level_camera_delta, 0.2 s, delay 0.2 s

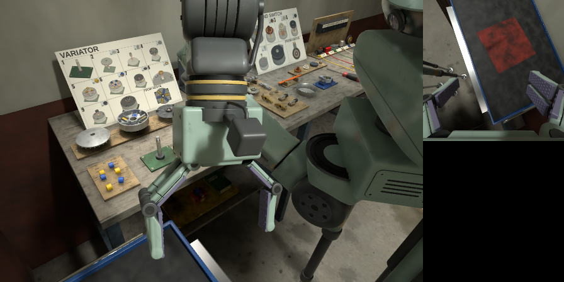R 9 273 172, 1 88 -48, -95 -15 -29, 120. Base. Camera 1449, 1 62 79, 100 -2 0

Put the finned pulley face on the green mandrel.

R450509517500530495500 B500500500
